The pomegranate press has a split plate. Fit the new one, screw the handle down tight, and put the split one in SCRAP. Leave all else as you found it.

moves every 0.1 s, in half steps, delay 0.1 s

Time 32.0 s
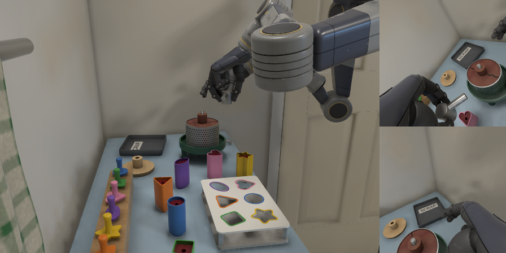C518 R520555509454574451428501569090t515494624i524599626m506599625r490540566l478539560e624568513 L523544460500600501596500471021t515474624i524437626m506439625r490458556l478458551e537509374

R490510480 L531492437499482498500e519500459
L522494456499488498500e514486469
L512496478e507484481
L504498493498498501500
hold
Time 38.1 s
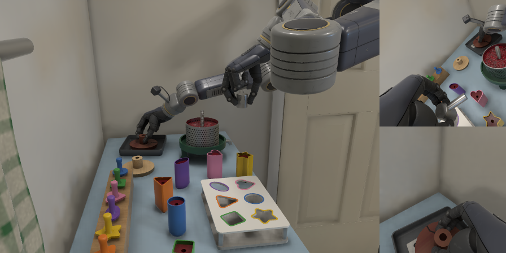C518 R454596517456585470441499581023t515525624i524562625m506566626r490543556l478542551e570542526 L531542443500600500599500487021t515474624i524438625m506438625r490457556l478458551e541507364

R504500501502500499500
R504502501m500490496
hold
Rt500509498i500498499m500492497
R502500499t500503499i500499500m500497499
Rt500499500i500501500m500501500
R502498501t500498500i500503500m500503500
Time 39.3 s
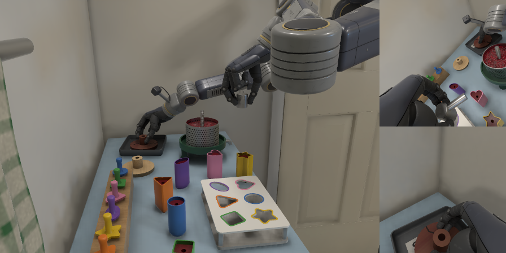C518 R455594518457585471441498581043t515516624i524574625m506576626r490542557l478541553e570542527 L531542443500600500599500487021t515474624i524438625m506438625r490457556l478458551e541507364

R534436488495500506500t500481500i500521500m500520499l501500503e529514527
R532440461492500509500t500490499r500500502l500500503
R524454432489500512500l500500502 Lt500488497i498509497
R516468412487500512500m500501500r500500502
R510482401491500511500r500500502
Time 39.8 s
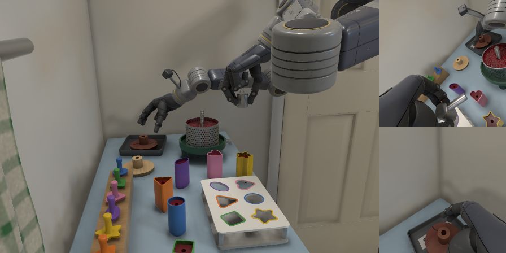C518 R462580508450579465442499581089t515495624i524599625m506599625r490541562l478540558e578547531 L531542443500600500599500487021t515474624i524438625m506438625r490457556l478458551e541507364

R510494399494502508500r500500502l501500501e487506464
R512504399r500500502e480498462
R511514405e477494459
R509530431r500499501l500499501
R505538461
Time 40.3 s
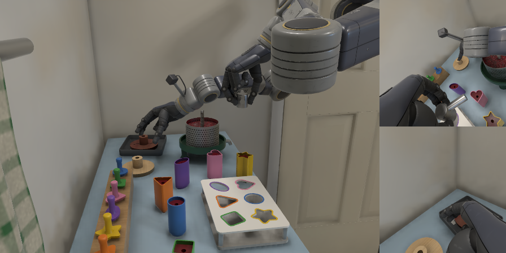C518 R464580483447576463442500582089t515495624i524599625m506599625r490541565l479540559e575549521 L531542443500600500599500487021t514474624i523438625m506438625r490457556l478458551e541507364

R504526484499500498500r500499501
hold
R502500501 Lt502488498m500504499
hold
R500500500t500505500i500496500m500495500
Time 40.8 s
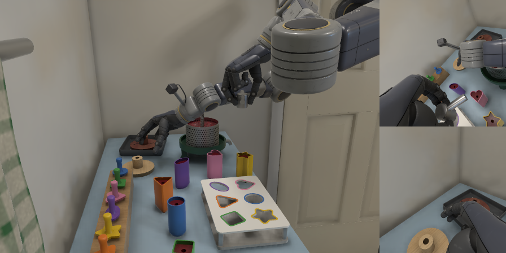C518 R465586478447576463443500582089t515495624i524599625m506599625r490540566l478539560e574549517 L531542443500600500599500487021t514474624i523438625m506438625r490457556l478458551e541507364

R492512494t500513500i500488500m500487500
R484524488i500488500
R479532485t500512500i500489500m500488500
R478534483t500512500i500488500m500488500
R481530485t500512500i500488500m500488500
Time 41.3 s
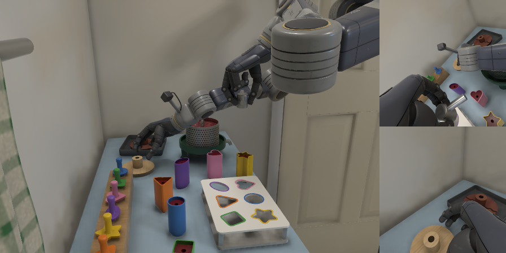C518 R461592475447576462442500582060t515509624i524585626m506584625r490540566l478539560e571547514 L531542442500600500599500487021t515474625i523438625m506438626r490457556l478458551e541507364

R486524488t500510500i500488500m500488500
R489514493t500509500i500487500m500488500
R494508495t500509500i500488500m500488500
Rt500510500i500494500m500495500
Rt500500499m501500500
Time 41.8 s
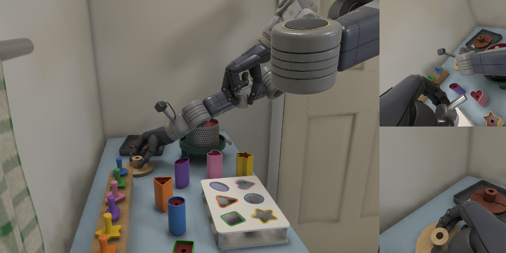C518 R457597472447576463442500582027t515524625i524565626m506566626r490540566l478539560e567544507 L531542442500600500599500487021t515474625i523438625m506438626r490457556l478458551e541507364

Rt500504499i499498499m500498499r500500499l501500499
Rt501509497i499494498m500494497r500500497l501500497
Rt501508498i499496498m500495498
R502494501t501510498i499494499m500494499r500500497
R502486501i499495499r500500497l501501497
R502460501
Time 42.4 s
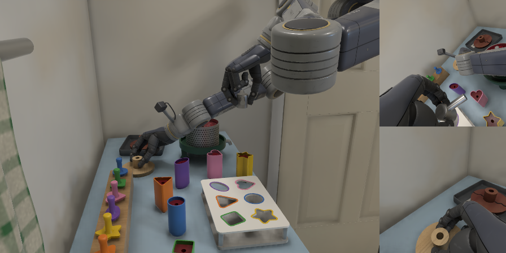C518 R457597472447576463442500582026t515524624i524564625m507566625r490540563l479539557e567544507 L531542442500600500599500487021t515474625i523438625m506438626r490457556l478458551e541507364

R502434501r500500497
R502410499t501511498m499495498r500501497l500500498e492488521
R502398501t501512497i499494498m499494497l500500498e485482521 Lt503487497i499508498
R507392502t501513497m500493497r500501497l500500498e487482519
R514396506502498499500t501514497i499493498l500501498e489484518
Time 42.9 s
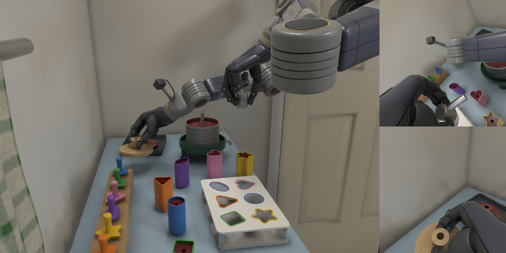C518 R457578473447576463443500582025t515524624i523564625m506565625r490541559l479540553e566542512 L531542442500600500599500487021t515474625i524438625m506438626r490457556l478458551e541507364

R534406515503496497500r500501498e500494529
R555418525503494495500l500501499e513506538
R575438534503492495500r500502499l500501499e528518544
R585456540505490494500e538524545
R587472541505490494500e547530540
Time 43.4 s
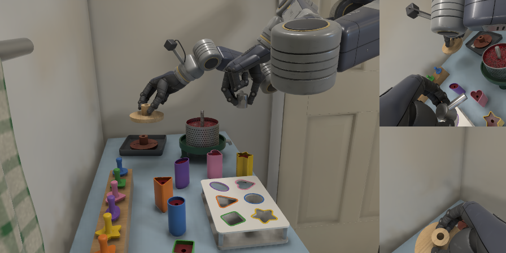C518 R466556476450578463440500580025t515525624i523564625m507565625r490542556l478541551e568543521 L531542442500600500599500487021t516474625i524438626m506438626r490457556l478458551e541507364

R587482539503492497500e554534534
R584494538501494498500e560536528 Lt501488497
R582500538499494498500e565538522
R582504538e571540514
R582504536500496500500e573538508
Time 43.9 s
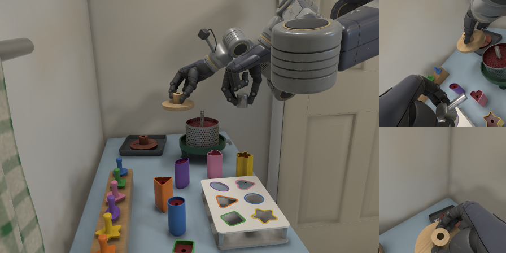C518 R489550487455581461434499575025t515525624i523563625m507565625r490543556l478541551e584552530 L531542443500600500599500487021t516474625i524438626m506438626r490457556l478458551e541507364

R572504533500496500500
R558502527499496498500
R534502515
hold
R502500499500500500500
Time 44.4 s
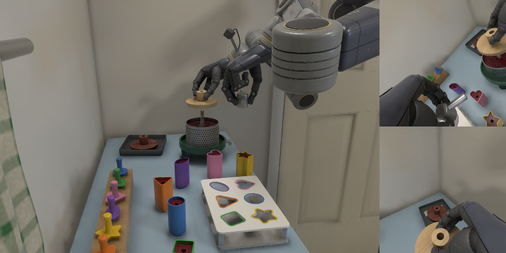C518 R508551496457581459431500573025t515525624i523563625m507565625r490543556l478541551e600560530 L531542443500600500599500487021t516474625i524438626m506438626r490457556l478458551e541507364

hold
R502500499i500494499
R502506499
R502514499499500502500
R502516499 Lt500488497
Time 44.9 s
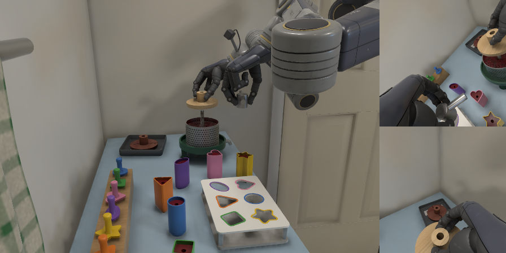C518 R508552496457581459431500573025t515525624i524564626m507565625r490543556l478541551e601560529 L531542443500600500599500487021t516474625i524438626m506438626r490457556l478458551e541507364

R502514499
R502512499
R502512501
R502516501
R504518501
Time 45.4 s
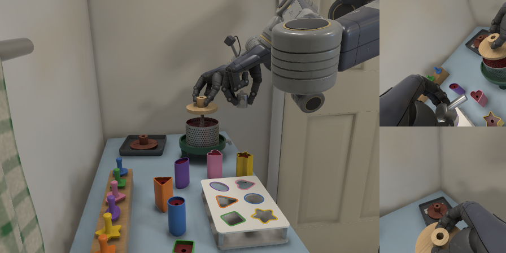C518 R508556496456580459431500573025t515525624i524563626m507565625r490543556l478541551e605563527 L531542443500600500599500487021t515474624i524438626m506438626r490457556l478458551e541507364

R504524499
R502532499
R502534499
R502530499
R502524501e517504493
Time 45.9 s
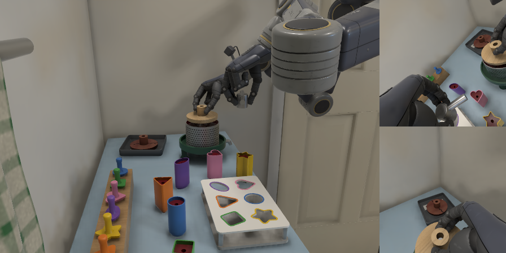C518 R508563496456580459431500573025t515525624i524563626m507565625r490543556l478541551e611565522 L531542443500600500599500487021t515474624i524438626m506438626r490457556l478458551e541507364

R502522501
R502518499
R502512499
R502506499
hold
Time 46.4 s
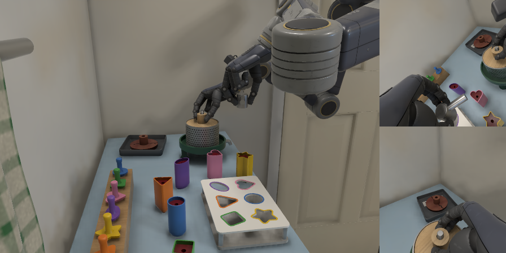C518 R508570496456580459431500573025t515525624i524563626m507565625r490543556l478541551e615566520 L531542443500600500599500487021t515474624i524438626m506438626r490457556l478458551e541507364

hold
Rt501507499i499497499m499496499
R502500501t499500500i500499500m500499500
Rt500499500i500502500m500502500
R504498501t500498500i500503500m500503500
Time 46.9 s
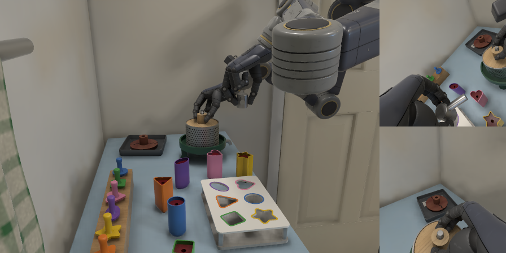C518 R508570496456580459431500573025t516524624i524564626m506565625r490543556l478541551e615566519 L531542443500600500599500487021t515474624i524438626m506438626r490457556l478458551e541507364

R504496501t500497500i500504500m500504500
R507490504t500493500i500511500m500509500r500499502l500499501 Lt502488497
R516468512t500485500i500518500m500516500r500497503l501498505
R525448522t500483500i499520500m500519500r500498506l500499504 L501498504
R536438535498498501500t500489500r500499504l500499503 L494500521500496500500
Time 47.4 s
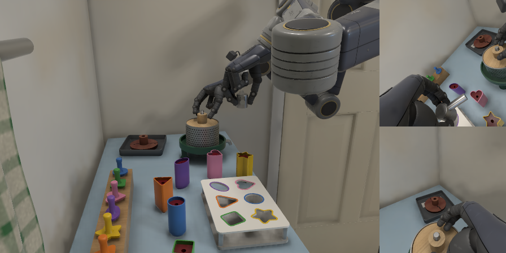C518 R510565498456580459431500573052t515512625i525579626m507579626r490541558l478540553e615566520 L531542443500600500599500487021t515474624i524438626m506438626r490457556l478458551e541507364

R541440548497494503500r500500503l500499504 L484504544500492500500
R548450565495490504500r500500502l501499504 L472508569500490500500
R552460576495488504500r500500502l501500504 L464508584500488500500e467494587
R555464580493486506500r500500502e528502496 L464510588500488500500e473492591
R554466578493486506500r500500502 L464510588501488502500e481496589
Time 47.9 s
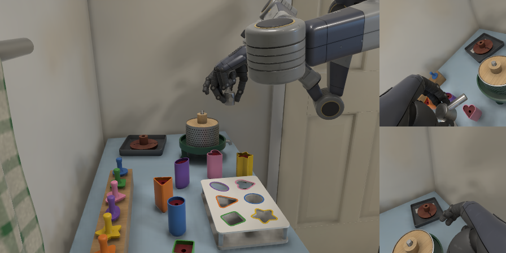C518 R522551514457577453426500567069t515505625i524589626m507589625r490540563l479539559e620567519 L524544459501600500600499496021t515474624i524438626m506438626r490457556l478458551e535507380

R546470564495488506500r500500502 L463508586501486502500e487496591
R533478549497490503500 L463508586501486502500e494496592
R518488526 L463508586502486501500e500494590
L463510586502488501500e505492588
L467516579501488502500e511498580
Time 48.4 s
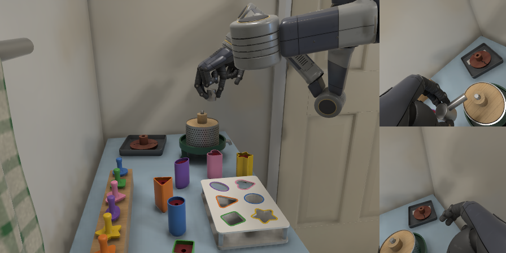C518 R531546527459574447421500561069t515505625i524589626m507589625r490540565l479539560e623566522 L513547483500600500600500508021t515474624i524438626m506438626r490457556l478458551e532505405

L471522565501490502500e515502571
L482532539e512512540
L493538512502498501500e506516513
L501526498e502514499
hold
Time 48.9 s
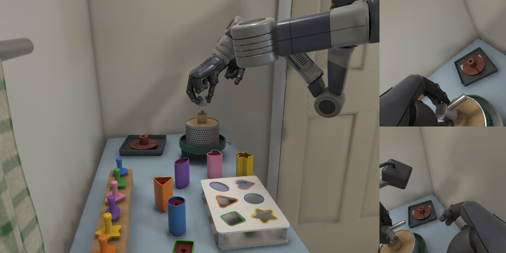C518 R531546527459574447421500561069t515505625i524589626m507589625r490540565l479539560e623566522 L508556495500600500599500515021t515474624i524438626m506438626r490457556l478458551e534506420

L501498498500500500500
hold
hold
hold
hold
R503498495 L502498493
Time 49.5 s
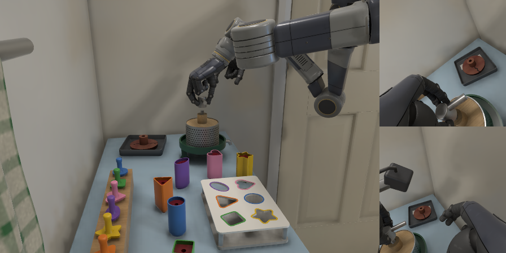C518 R531546527459574447421500561069t515505625i524589626m507589625r490540565l479539560e623566522 L508556495500600500599500515021t515474624i524438626m506438626r490457556l478458551e535507420

hold
R501498496 L501498496
hold
hold
hold
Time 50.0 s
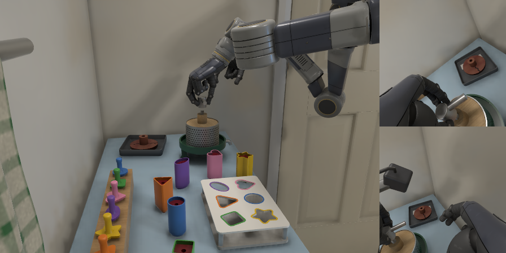C518 R531546527459574447421500561069t515505625i524589626m507589625r490540565l479539560e623566522 L507556495500600500599500515021t515474624i524438626m506438626r490457556l478458551e534507420

L501500498
L501504498
L501508498
L502510499
L504510499
L503506497500502500500
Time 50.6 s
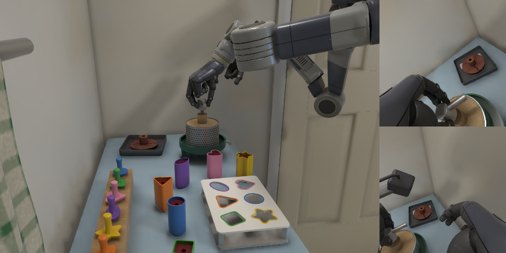C518 R531546527459574447421500561069t515505625i524589626m507589625r490540565l479539560e623566522 L507558495500600500599500515021t515474624i524438626m506438626r490457556l478458551e535508420

L501502498500516500500
L501500498500532500500
L501500498502538499500
L501500498502538499500e492498461
L501500498500538500500
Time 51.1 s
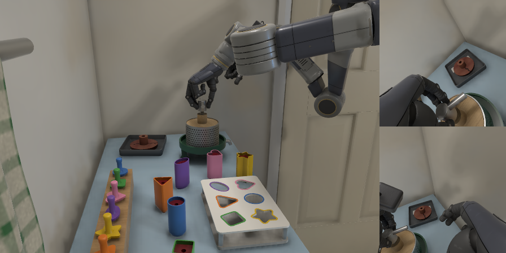C518 R531545527459574447421500561069t515505625i524589626m507589625r490540565l479539560e623566522 L507559495500600500600500492021t516474624i524438626m506439625r490457556l478458551e534509414

L502500499500538500500
L502500499500540500500
L501500498500540500500e496498466
L501500498500538500500
L501500498500534500500
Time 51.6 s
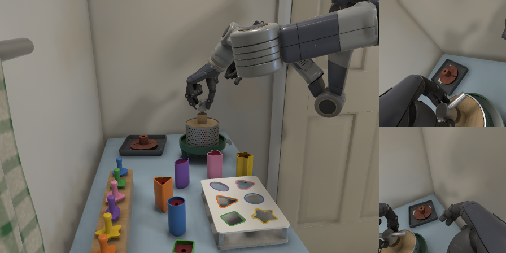C518 R531546527459574447421500561069t515505625i524589626m507589625r490540565l479539560e623566522 L507559495500600500590500456021t516474624i524438626m506439625r490457556l478458551e532509405

L501500498502522499500
L501500498
hold
Lt499488497m500503499
Lt499491498i499507498m500502499
Lt500497499i500502499m500501499
L504498499t500501500i500499500m500499500
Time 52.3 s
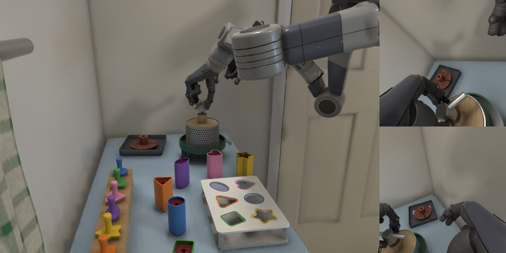C518 R531545527459574447421500561069t515505625i524589626m507589625r490540565l479539560e623566522 L507559495500600500583500445021t516474624i524438626m506439625r490457556l478458551e532509401

L512494505t500502500i500498500m500498500
L523490514t500503500i500497500m500497500
L540490515t500504500i500496500m500496500
L557494510500502500500t500511500i500487500m500487499r500502503l500502504e500494513
L573498493500504500500t499517500i500480500m500481497r500503504l500501503e499498498
